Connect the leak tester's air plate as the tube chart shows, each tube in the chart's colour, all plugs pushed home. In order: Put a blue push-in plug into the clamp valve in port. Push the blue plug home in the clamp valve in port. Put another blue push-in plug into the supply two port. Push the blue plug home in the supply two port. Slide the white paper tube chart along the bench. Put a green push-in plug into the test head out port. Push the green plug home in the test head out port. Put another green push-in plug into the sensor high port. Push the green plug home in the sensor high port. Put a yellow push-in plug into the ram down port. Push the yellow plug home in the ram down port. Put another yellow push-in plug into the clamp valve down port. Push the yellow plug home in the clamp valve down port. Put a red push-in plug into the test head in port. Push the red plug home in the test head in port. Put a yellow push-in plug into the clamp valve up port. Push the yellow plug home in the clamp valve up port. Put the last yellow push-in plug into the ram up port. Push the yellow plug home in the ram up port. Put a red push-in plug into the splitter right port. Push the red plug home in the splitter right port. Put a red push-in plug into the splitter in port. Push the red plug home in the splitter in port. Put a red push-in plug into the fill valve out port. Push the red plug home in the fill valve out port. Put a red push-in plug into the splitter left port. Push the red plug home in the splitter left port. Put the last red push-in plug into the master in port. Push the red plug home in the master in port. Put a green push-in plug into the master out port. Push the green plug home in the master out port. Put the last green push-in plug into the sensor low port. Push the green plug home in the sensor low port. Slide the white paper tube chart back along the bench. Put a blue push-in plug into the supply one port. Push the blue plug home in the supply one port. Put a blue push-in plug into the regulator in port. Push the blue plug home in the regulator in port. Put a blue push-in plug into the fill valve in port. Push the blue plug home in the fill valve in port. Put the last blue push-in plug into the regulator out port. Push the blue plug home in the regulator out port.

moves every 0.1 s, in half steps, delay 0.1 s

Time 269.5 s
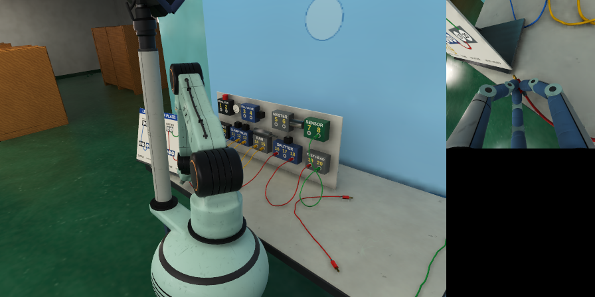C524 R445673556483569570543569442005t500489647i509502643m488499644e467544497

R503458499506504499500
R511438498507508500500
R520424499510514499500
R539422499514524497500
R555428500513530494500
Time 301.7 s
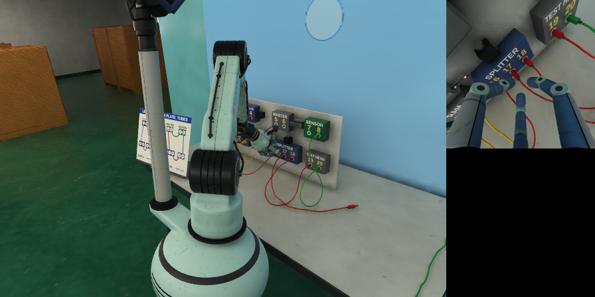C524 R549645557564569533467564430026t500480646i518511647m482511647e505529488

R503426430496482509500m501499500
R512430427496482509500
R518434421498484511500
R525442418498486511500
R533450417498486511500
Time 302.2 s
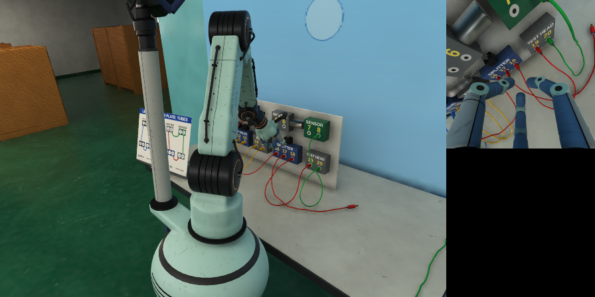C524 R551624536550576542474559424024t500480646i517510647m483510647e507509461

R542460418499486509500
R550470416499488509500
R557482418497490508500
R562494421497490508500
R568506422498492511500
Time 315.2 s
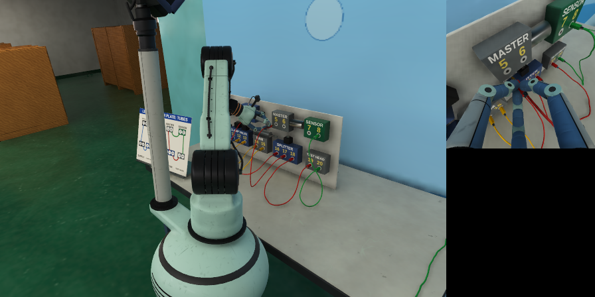C524 R542618571582556511476553419005t500489647i508501642m488500644e494533493

hold
hold
R508500503501496498500
R514498507502494497500
R519498510
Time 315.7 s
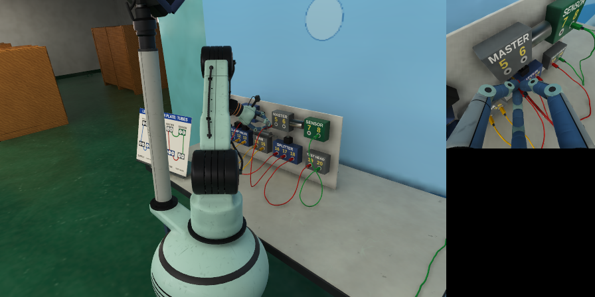C524 R542618571582555512477553418005t500489647i508501642m488500644e495533492

R518500512501498498500
R515500514
R513500513
R510500511
R511498509
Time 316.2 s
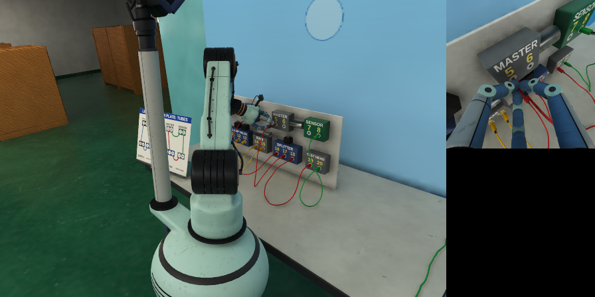C524 R546618574583554514479554418005t500489647i508502642m488500644e496534494

hold
Rt500498500
Rt500496501
Rt500496501
Ri483494488m516495491
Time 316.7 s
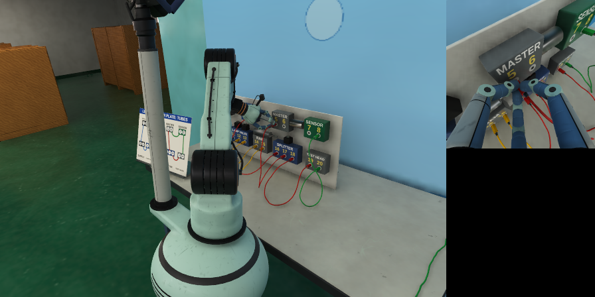C524 R548618575583554514479554418006t500488646i507502642m487500644e497535494

Rt500501500i494498497m506499498
Ri501501500m499501500
Rt500499499i503502500m497502500
Rt500497499i503502500m497502500
hold
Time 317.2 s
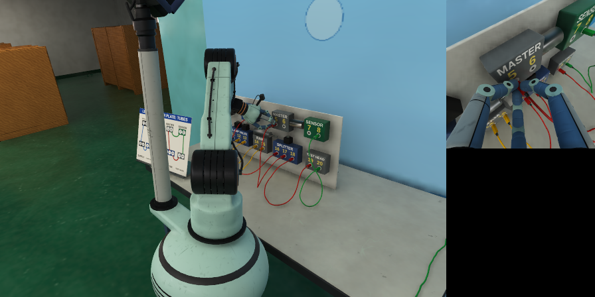C524 R548618575583554515479554418008t500487647i509503642m486501644e497535494

Ri500500501
Rt500497500i501501501m501502501
Ri503503503m501504502
R496498499i504504503m501505502
R494498498t500499501
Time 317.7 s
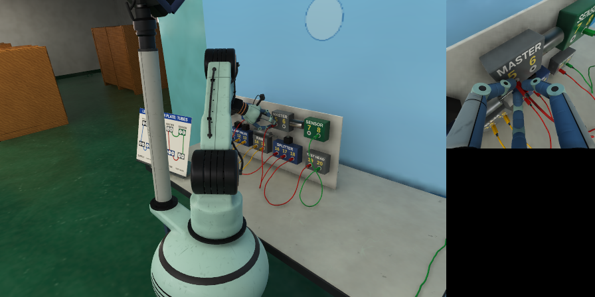C524 R548618575583554515479554418014t500483646i511504643m484503644e497535494

R491502496500502500500m500503501
R490504493
R491504492
R494504491i501501500
R497504493m500501500
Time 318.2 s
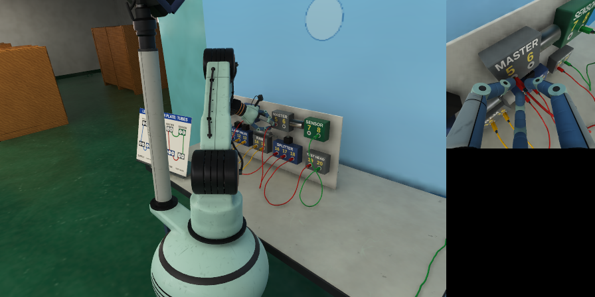C524 R546618574583554514479554419019t500482647i514508646m484508646e496534494

Ri501501500
hold
hold
Ri482489491m518490492
Ri479488486m521488486
Ri480488485m520488486
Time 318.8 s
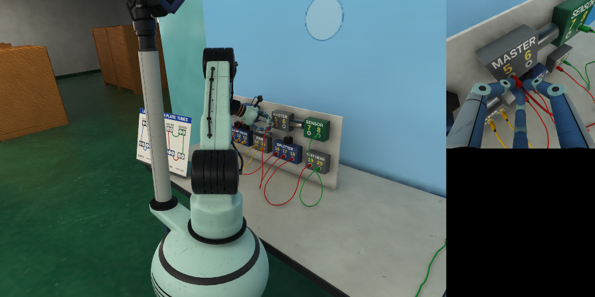C524 R545619573583554514479554419010t500482647i509504643m491505644e496534494

Ri479491484m521490484
Ri479493484m522493484
Rm523495484
hold
hold
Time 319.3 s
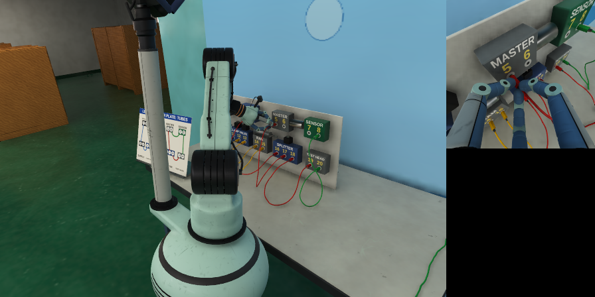C524 R545619573583554514478554419008t500481647i508501642m492501642e496534494

hold
R505500503
R508502505
R517504511
R522504517
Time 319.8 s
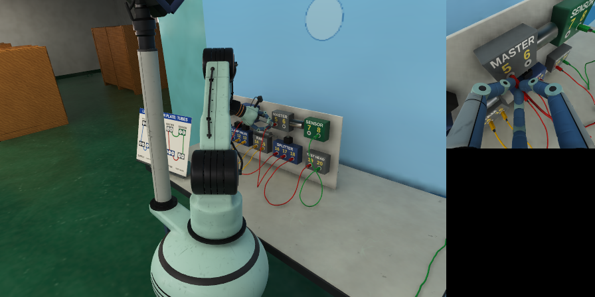C524 R545619573583554514478554419008t500482647i509501642m492501642e496534494

R522502517
R519500515
R519500515502500501500
R515500514
R507502504
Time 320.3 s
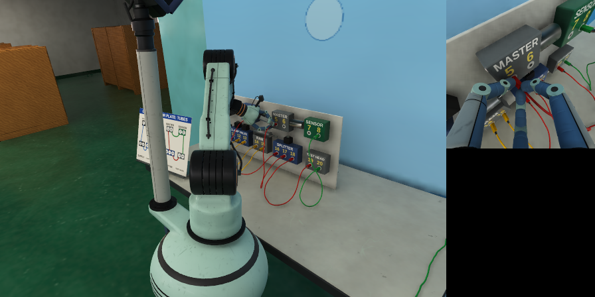C524 R547619574583554513478554419009t500482647i509504642m492505642e497536495

R499504494
R499504494
hold
R500500500
hold
hold
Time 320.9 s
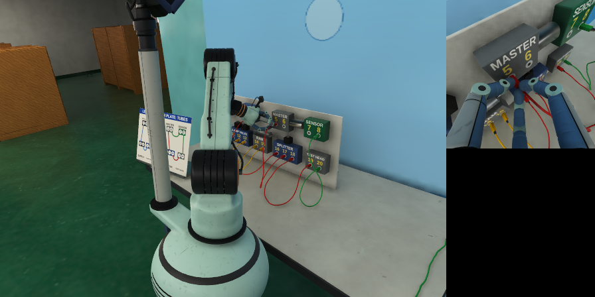C524 R546620574583554514478554419008t500481647i509500641m492501641e496535494

hold
R497496501t500499499i511511506m488511506
R491494499i513512507m486513507
R483490496i514514507m485514506
R476484494i505505502m494504502
R475472484506506502500i499500499m501498499
R475462469512514503500i497497499
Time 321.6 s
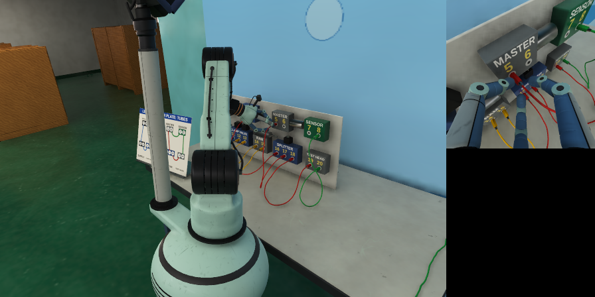C524 R543618573583554514478554419031t500480646i521513648m479514648e495533493

R489460447514522504500i497498499m503498499
R505464427514530504500m502499500
R519472417514534504500
R527480412512536503500
R534488412509536501500
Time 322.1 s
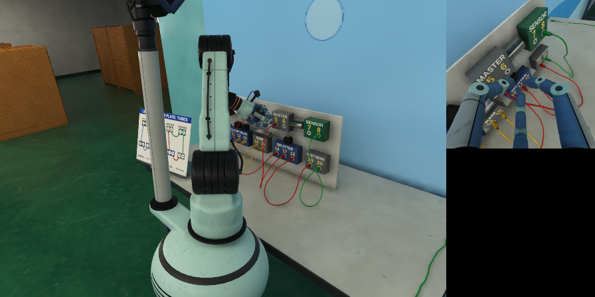C524 R542608557583556503460563433025t500480646i517511647m482510647e494523484

R537496414506538502500
R540500414504538501500
R542504410506540499500
R543506413506540499500
R543510416503538499500
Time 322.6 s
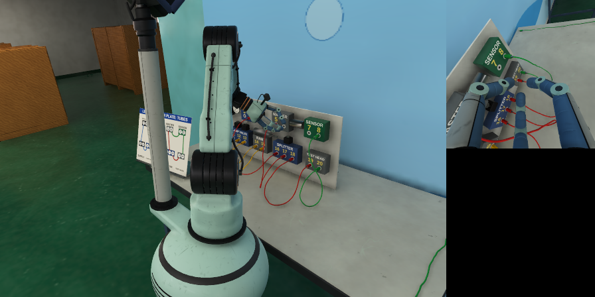C524 R552607533580557480441567455024t500480646i517510647m483510647e500518477

R543512416501538498500
R543514420502538497500
R543516423502538497500
R542518425499538497500
R542520425499538497500
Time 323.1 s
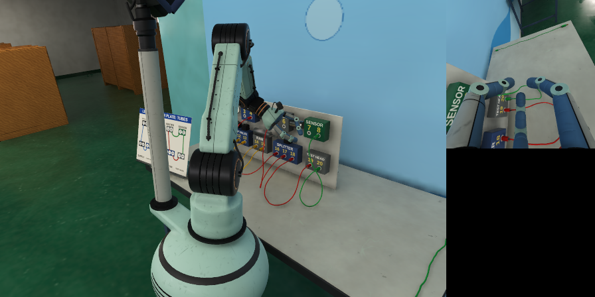C524 R563610510569557455430569481024t500480646i517510647m483510647e508517474

R542520425501538496500
R543520428501538496500
R542522429501538496500
R539522433501536496500
R539524430501536496500
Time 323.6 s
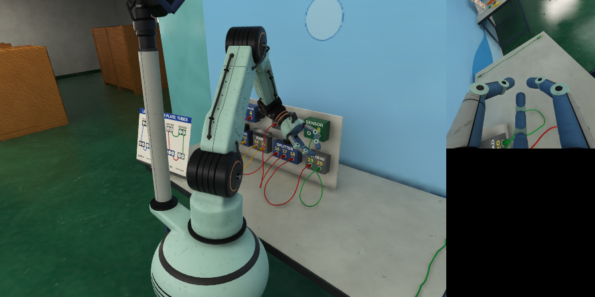C524 R574616490551555434431572506024t500480646i517510647m483510647e519520474

R539524433501536496500
R539526433502538494500
R541524434502538494500
R539526433502536494500
R538526434502536494500
